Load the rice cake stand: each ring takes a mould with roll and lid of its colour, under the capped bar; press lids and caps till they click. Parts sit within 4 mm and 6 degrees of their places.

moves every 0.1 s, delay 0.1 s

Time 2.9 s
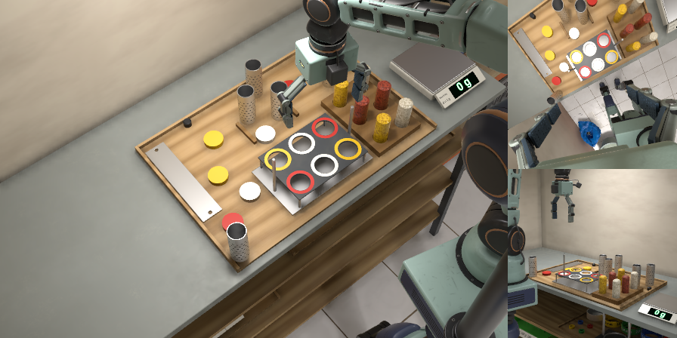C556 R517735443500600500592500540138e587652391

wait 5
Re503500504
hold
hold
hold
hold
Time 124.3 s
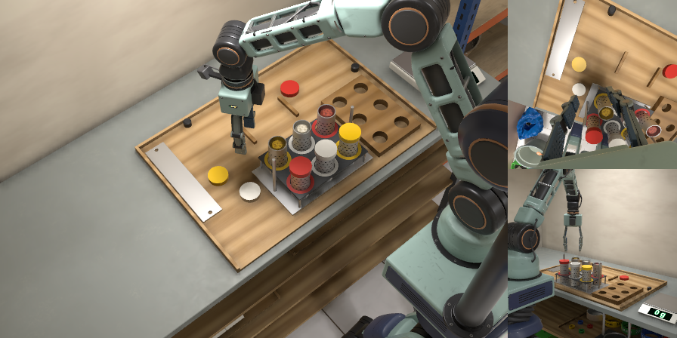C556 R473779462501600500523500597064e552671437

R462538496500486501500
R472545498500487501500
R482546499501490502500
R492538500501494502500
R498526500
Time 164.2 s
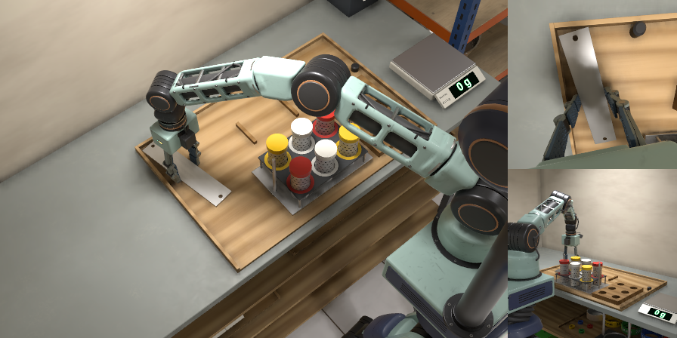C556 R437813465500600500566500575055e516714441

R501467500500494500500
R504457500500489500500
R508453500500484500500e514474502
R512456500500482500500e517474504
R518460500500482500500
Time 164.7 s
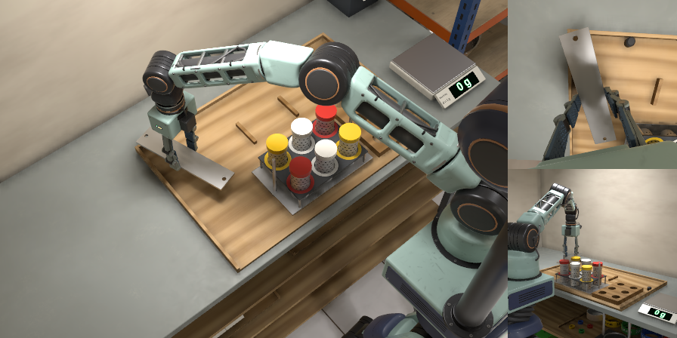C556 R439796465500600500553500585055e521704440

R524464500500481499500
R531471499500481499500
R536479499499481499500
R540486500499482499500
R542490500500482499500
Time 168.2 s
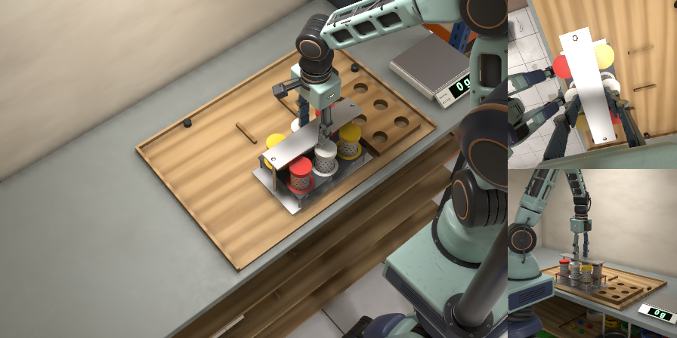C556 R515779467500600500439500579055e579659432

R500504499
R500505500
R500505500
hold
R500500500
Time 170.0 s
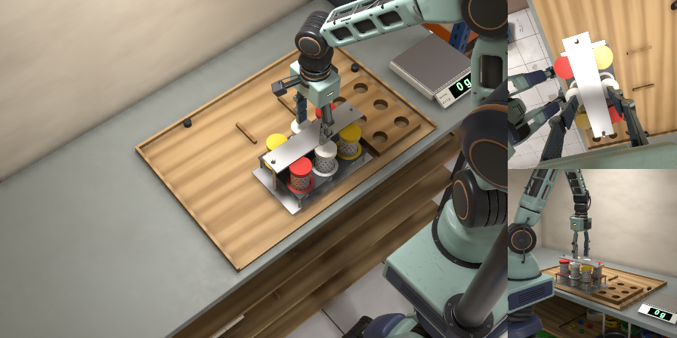C556 R514776467500600500441500580068e579659431

R470498514500516502500
R468503515501518503500
R469505514501518503500
R469506514501518503500
R469507515501518503500
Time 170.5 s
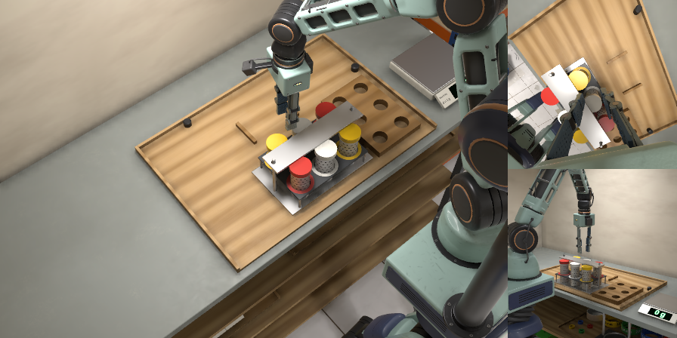C556 R498774474496600501465498594038e571664438

R469507514501518503500
R469508514501518503500
R470509514501518504500
R470509514501518504500
R470509514501518503500
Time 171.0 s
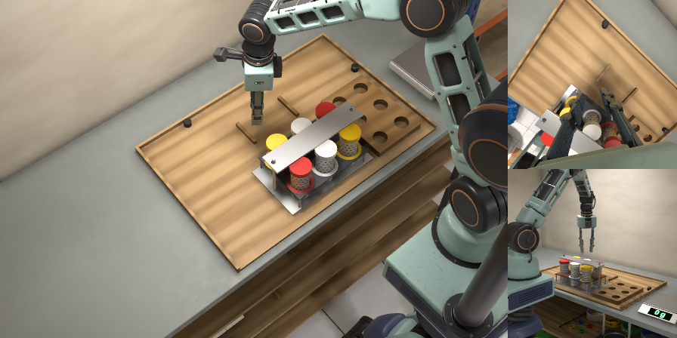C556 R483778481493600503496497600038e559672445

R469510514502518503500
R470510514502518503500
R470510513501518503500
R470510514501518504500
R470511514501518504500
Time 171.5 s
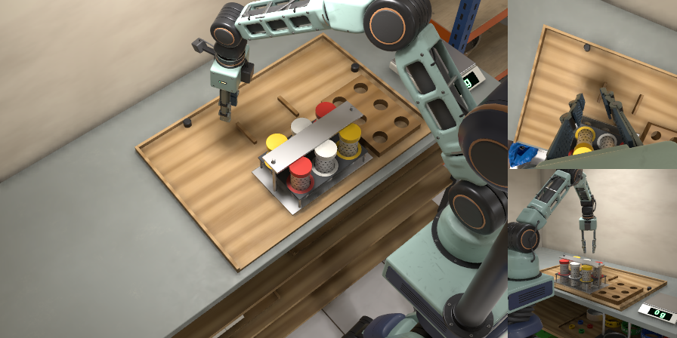C556 R465784489489599508534496594038e546682447

R471511514501518503500
R470512513501518503500
R471514513502518503500
R472516513502517503500
R473522513501516503500
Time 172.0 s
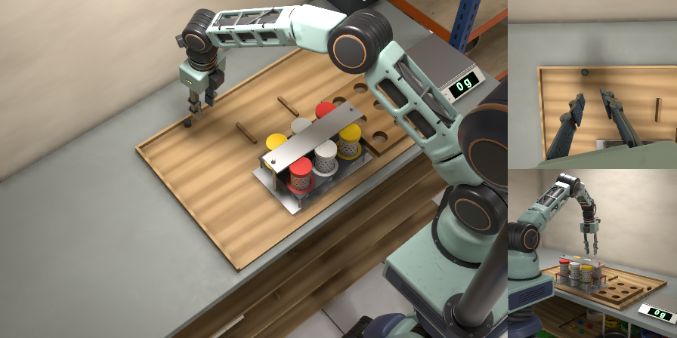C556 R448791496488598513564498577038e532696448

R475527512501515503500
R483525508501510502500
R491520504
R497511502
hold
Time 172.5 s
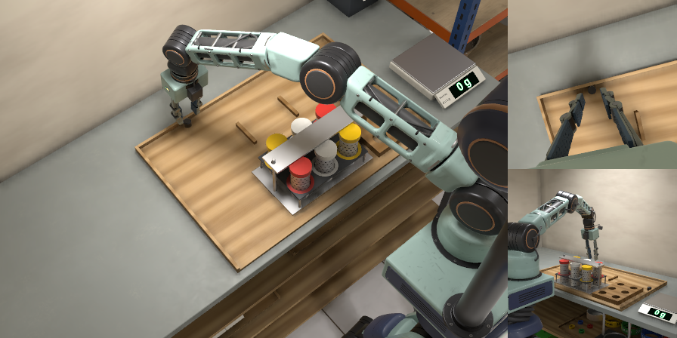C556 R438802500488598516579499561038e521714448

hold
hold
R500505500
R500510500
R500516500
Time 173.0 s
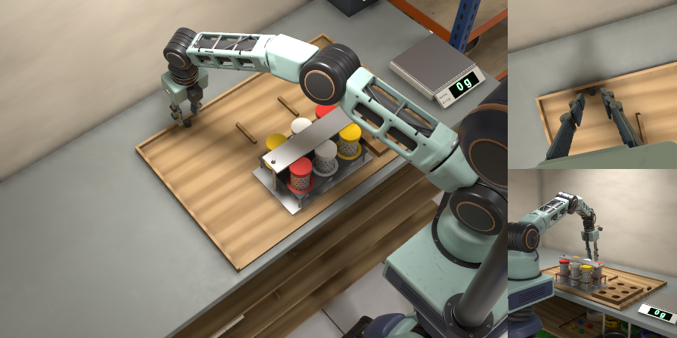C556 R437804501488598516579500561038e521715448

R500518500
R500515500
R500509500
hold
hold
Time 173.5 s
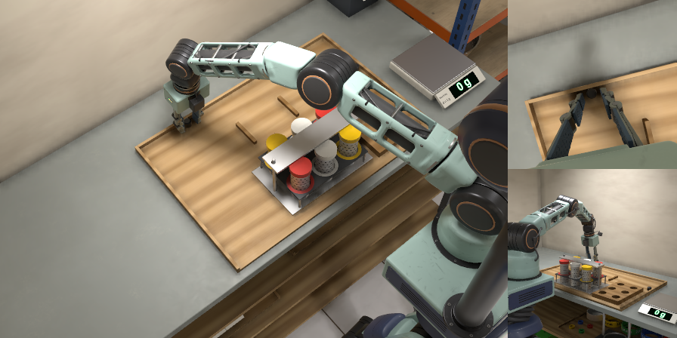C556 R437812501488598516579500561038e520718448

R500500501500500501472
hold
hold
hold
hold
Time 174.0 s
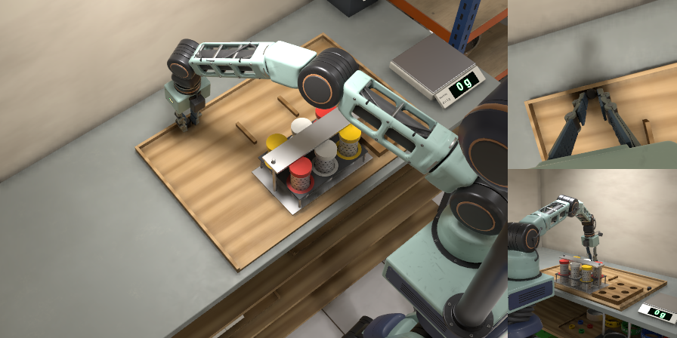C556 R437812501487598516579500561021e520718449

hold
hold
hold
R502492498
R505483495e507482501
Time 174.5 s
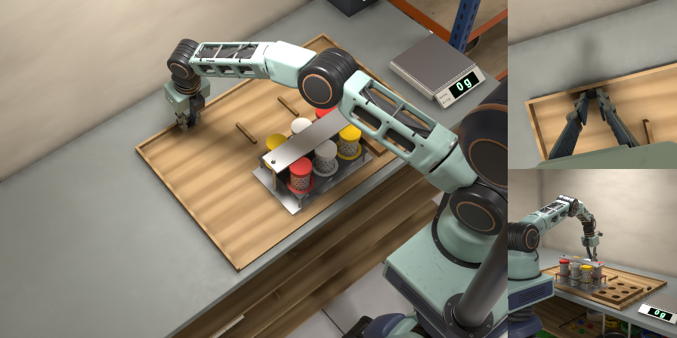C556 R437812501487598516579500561020e520718449

R514473486
R524469475
R531468469
R534472467
R534475466
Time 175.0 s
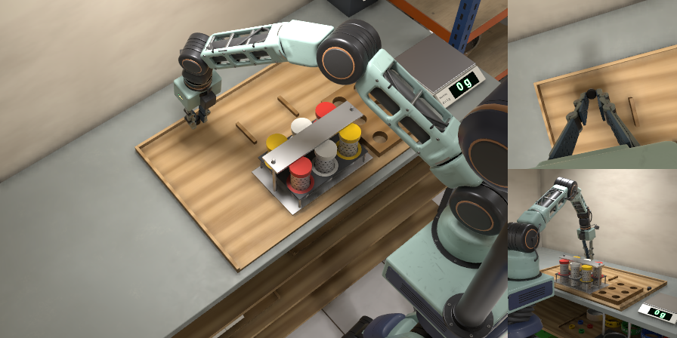C556 R447799491486597517579501561020e530695445

R534476465
R535477465
R535478465
R534478465
R535479464
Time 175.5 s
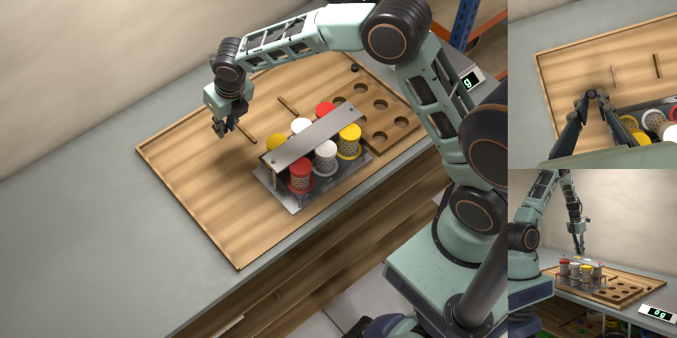C556 R464787475486597517579501561020e546671432

R535480464
R535481463
R535483463499500498500
R534487465
R525495474
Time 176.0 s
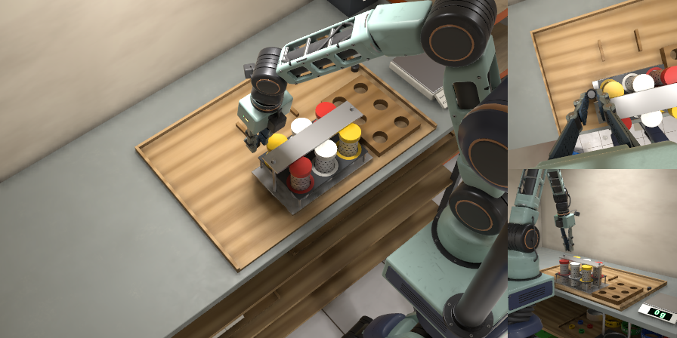C556 R486775454486598517579500561020e563657416

R515503484
R506504492
hold
R500500500
hold
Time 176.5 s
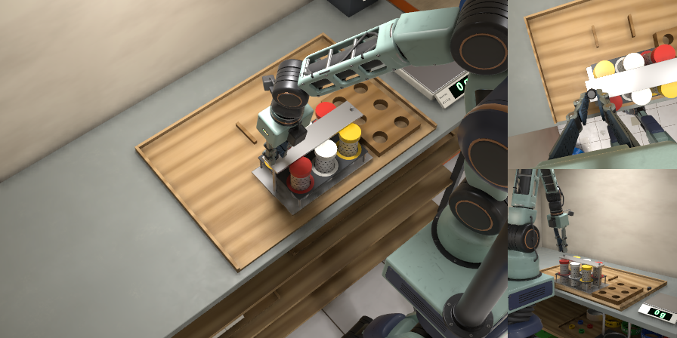C556 R494774446487598517579500561020e570654409

hold
hold
R499502500
R499505500
R499510500
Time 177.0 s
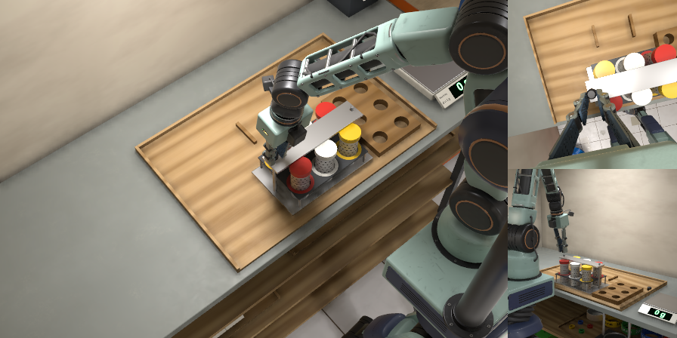C556 R493775446488598516579500561020e569654410

R500513500
R500512500
R500509500
R500508500
R500510500
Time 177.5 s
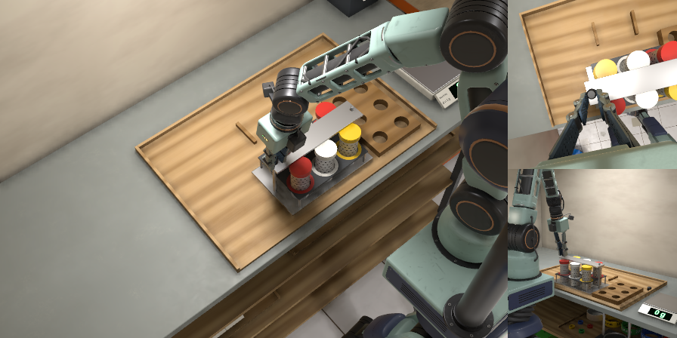C556 R493779446487598517579500561020e567655412

hold
hold
R500506500
R500503500
hold
hold
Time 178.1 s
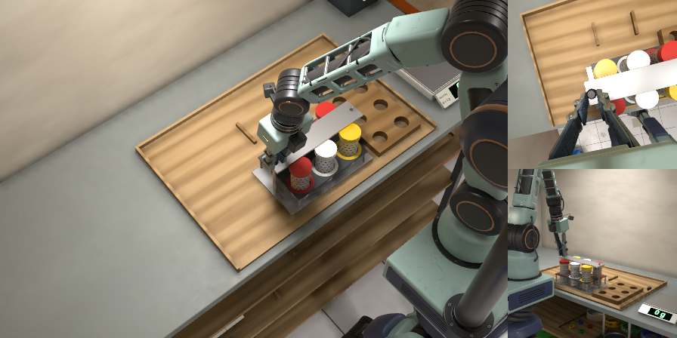C556 R493780446487598517579500561020e567655412

R500501500499500500515
hold
hold
R499500500500500499500
R500499500
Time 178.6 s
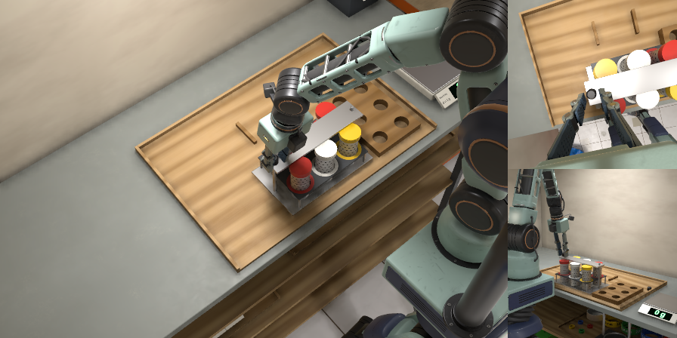C556 R493780446487598516579501561036e567656412

hold
hold
hold
R500491500
R501482501
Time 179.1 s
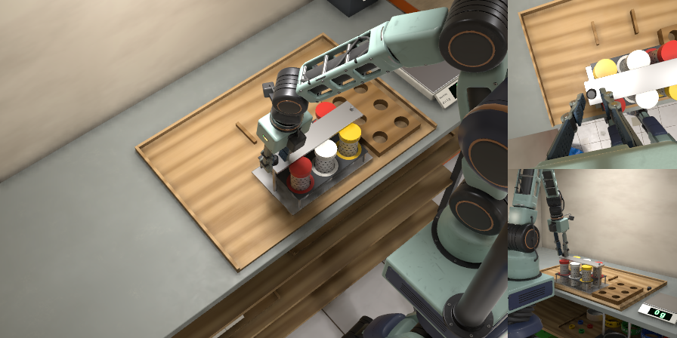C556 R494779446488598516579500561035e567656412

R505480510500498500500
R511484520500495499493
R518490532499490499500
R523496539499484498500
R524501542500482497500
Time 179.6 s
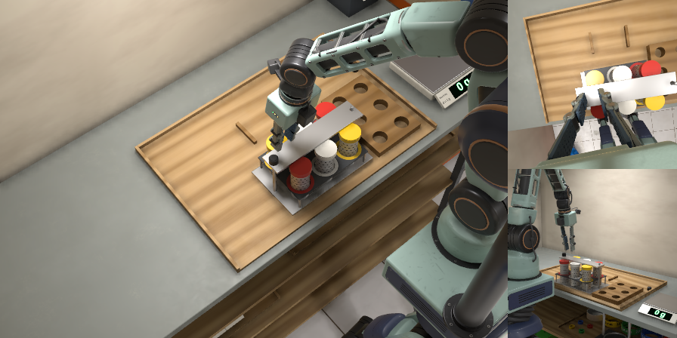C556 R499771457487598514572499570028e572654410

R523503541500481497500
R523504540500481497500e504505523
R523505541500481497500
R524506541500481497500
R523506539500481497500
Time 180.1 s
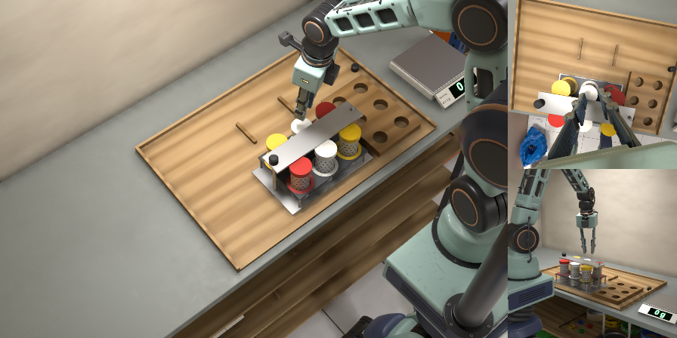C556 R512773480488599509543497590028e574656421

R523506540500481497500
R523507540500481497500
R523508540500481497500
R523508540500481497500
R523509539500482498500
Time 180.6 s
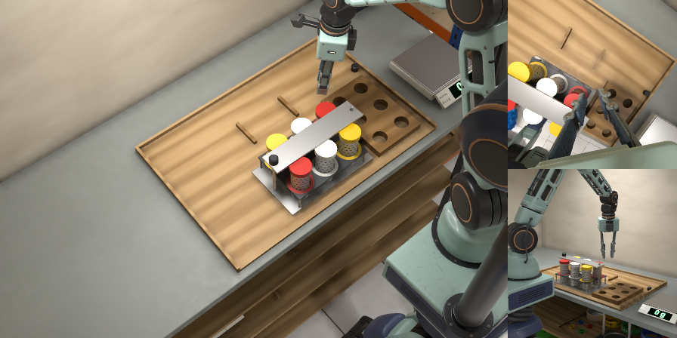C556 R524777502491599504508497600028e577662437

R523510540500481498500
R522511539500481497500
R521512539501482497500
R521514538501482497500
R522516538500482497500
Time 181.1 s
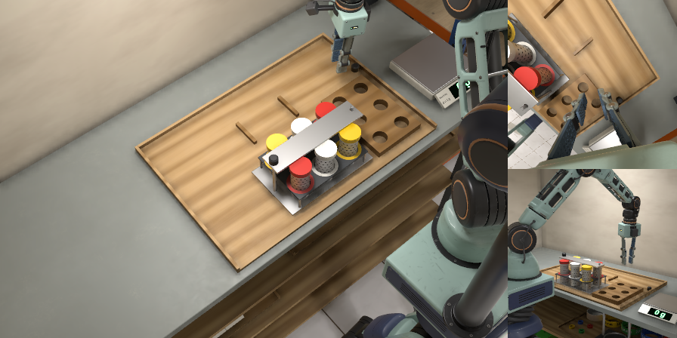C556 R535782522494600501476498597028e580673454

R521519537500481497500
R520524535500482498500
R518530531501484498500
R515535527501487498500
R510531518501492499500
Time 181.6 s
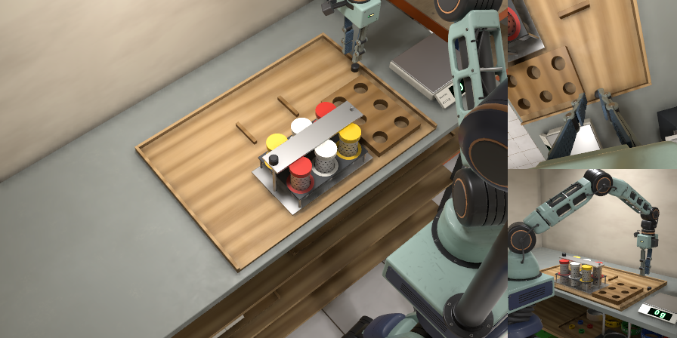C556 R546796543499600499443500582028e583690469

R505523508
R501512502
hold
hold
R500499500
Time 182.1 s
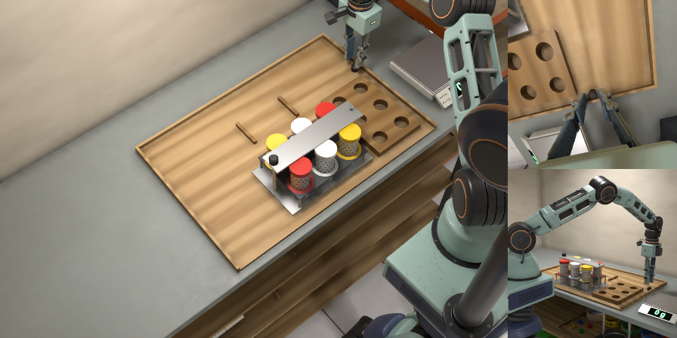C556 R548805546500600500439500579028e583698474

hold
hold
R500505499
R500510499
R500515499
R500516499
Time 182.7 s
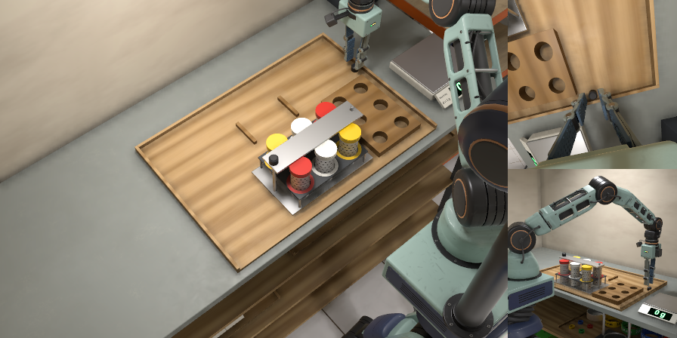C556 R548806546500600500439500580028e583698474

R500513500
R500508500
R500504500
hold
hold
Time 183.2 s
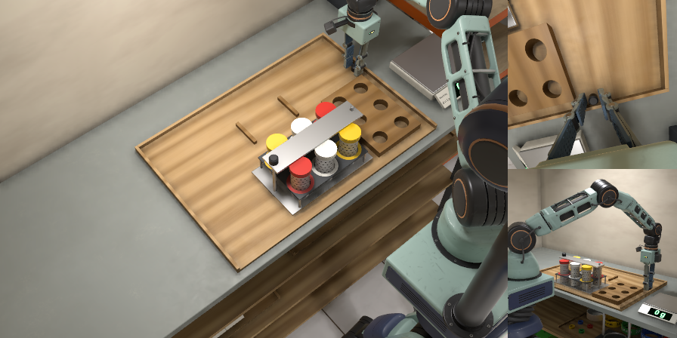C556 R548812546500600500439500580028e582701476

R500500500500499500481
hold
hold
hold
hold
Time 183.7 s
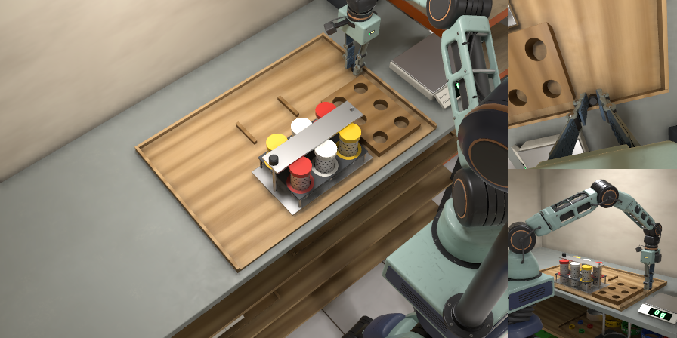C556 R548812546500600500439500579021e582701476

hold
hold
hold
R500491498500501500500
R499481494500504500500
R497472484500510500500
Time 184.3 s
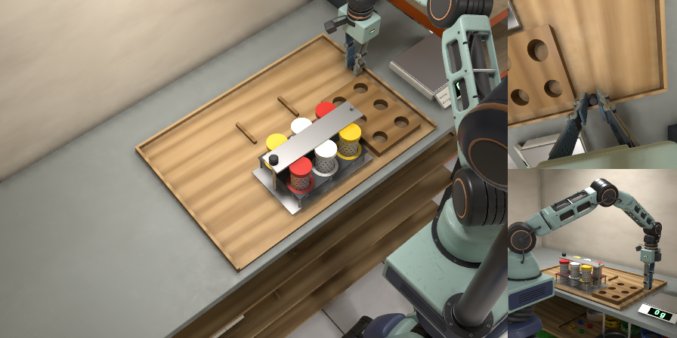C556 R548810545500600500440500580021e582700475

R495470474500515500500
R494471468499518499500
R493473466499520499500
R493475465499520500500
R493477465499519500500
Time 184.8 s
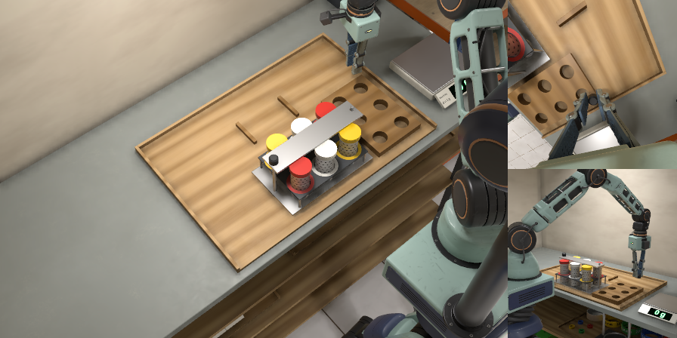C556 R545795530500600501467499594021e581683463

R493478465499519500500
R493478464499519500500
R493478463499520500500
R493479464499519500500
R492480464499519500500
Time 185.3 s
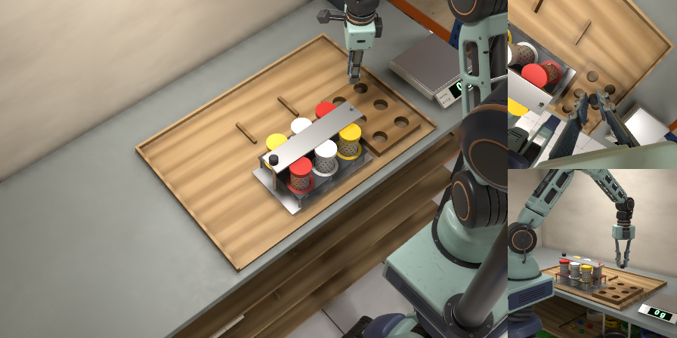C556 R542782510500600501504499600021e580667446

R492481463499519500500
R492482460499519499500
R492485461499517499500
R494494469499511500500
R496502479
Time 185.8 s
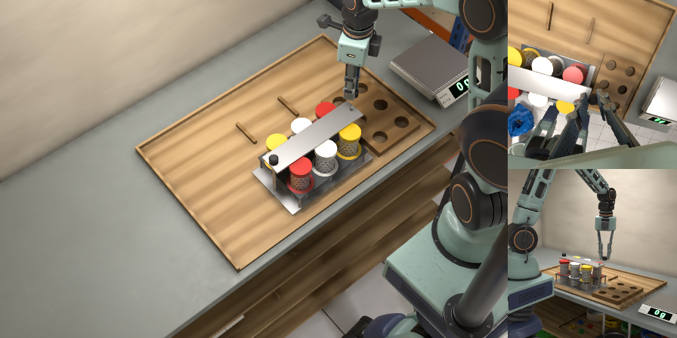C556 R538773490500600500536500593021e579658428

R498504490499501500500
hold
hold
hold
R500502500
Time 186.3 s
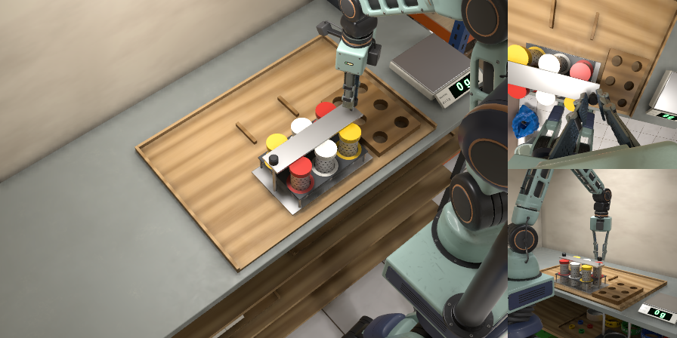C556 R538774486500600499538500592021e579657425

R500505500
R500510500
R500513500
R500512500
R500509500
